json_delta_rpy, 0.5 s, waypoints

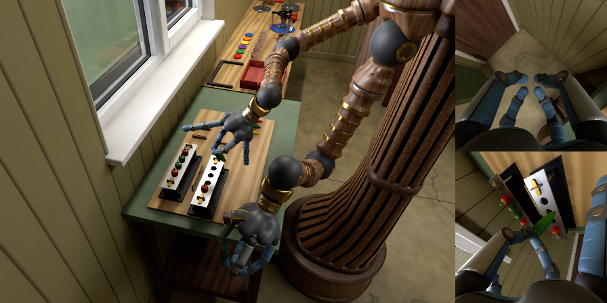R 550 417 204, 55 30 -78, -47 88 0, 3, tips 0 -11 179, 143 0 161, 0 11 179, -143 0 161. L 314 816 211, 22 53 -82, 96 4 29, 25, tips 0 22 179, 22 0 179, 0 -22 179, -22 0 179. Camera 186 1207 981, 27 -69 -67, -92 -39 2

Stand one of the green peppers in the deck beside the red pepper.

{"right": {"position": {"x": -1.2, "y": 64.6, "z": -22.0}, "rotation": {"roll": 0.4, "pitch": -0.1, "yaw": 0.2}, "grip": 0.00, "thumb": {"thumb_x": 0.0, "thumb_y": 1.6, "thumb_z": -0.8}, "index": {"index_x": 0.0, "index_y": 0.0, "index_z": 0.1}, "middle": {"middle_x": -0.1, "middle_y": -2.3, "middle_z": -1.2}, "ring": {"ring_x": 0.0, "ring_y": 0.0, "ring_z": 0.1}}, "left": {"position": {"x": -0.3, "y": -0.3, "z": 0.3}, "rotation": {"roll": -0.1, "pitch": 0.0, "yaw": 0.0}, "thumb": {"thumb_x": 0.0, "thumb_y": 0.5, "thumb_z": 0.7}, "index": {"index_x": 0.1, "index_y": 0.0, "index_z": 0.0}, "middle": {"middle_x": 0.0, "middle_y": -0.1, "middle_z": 0.1}, "ring": {"ring_x": 0.0, "ring_y": 0.1, "ring_z": 0.1}}}
